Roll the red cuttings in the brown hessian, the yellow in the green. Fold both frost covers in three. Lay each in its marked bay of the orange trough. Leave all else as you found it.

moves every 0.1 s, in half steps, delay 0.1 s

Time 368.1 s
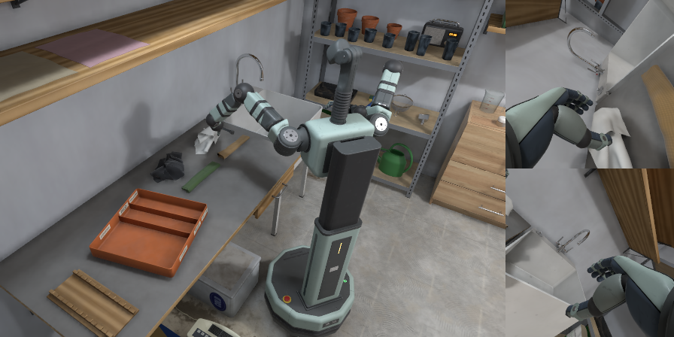C539 R618745683466583545450444566066t513500604i518579605m504579605r490579602e670661643 L461761666488591540494539408059t513496605i518425605m504425605r490424602e498677603

hold
hold
L499500499
L494510503
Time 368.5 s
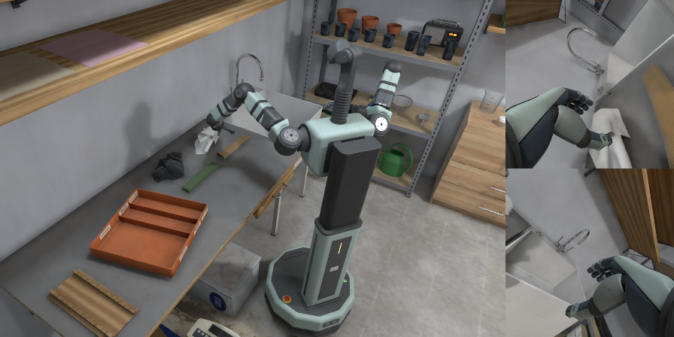C539 R618745683466583545450444566066t513500604i518579605m504579605r490579602e670661643 L462761666487591540494539408059t513496605i518425605m504425605r490424602e498677603

L489524508
L481538515
L477548522
L477552525500502500500
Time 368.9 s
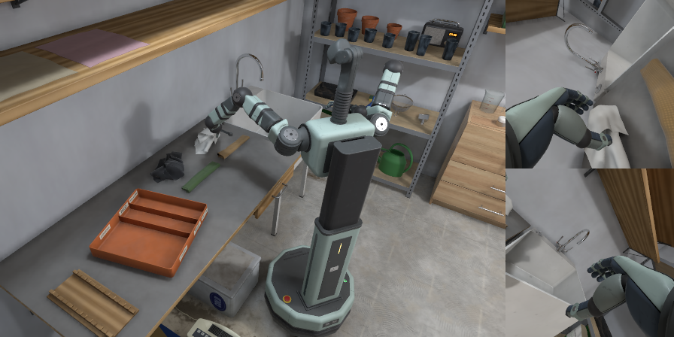C539 R618745683466583545450444566066t513500604i518579605m504579605r490579602e670661643 L458769670487591539494539408059t513496605i518425605m504425605r490424602e495686604

L477554525
L481550521
L486544520
L493536518
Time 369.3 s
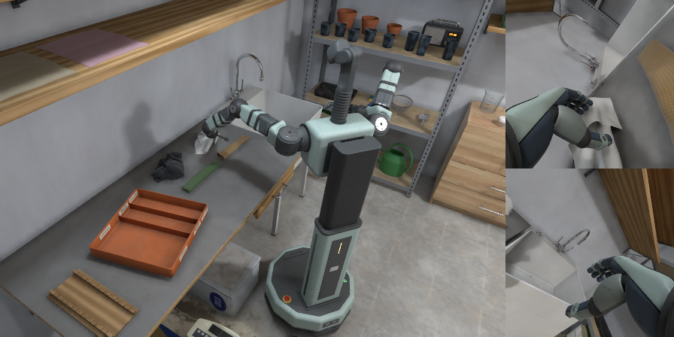C539 R618745683466583545450444566066t513500604i518579605m504579605r490579602e670661643 L453779675488591539494539408059t513496605i518425605m504425605r490424602e492697605

L495532518501500499500
L497530517
L498530516
L501524513
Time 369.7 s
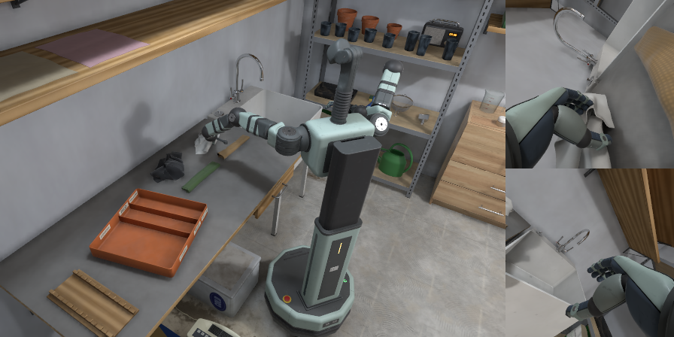C539 R618745683466583545450444566066t513500604i518579605m504579605r490579602e670661643 L452786679488591540494539408059t513496605i518425605m504425605r490424602e491708604

L504516510
hold
L503504500
Lt501498500
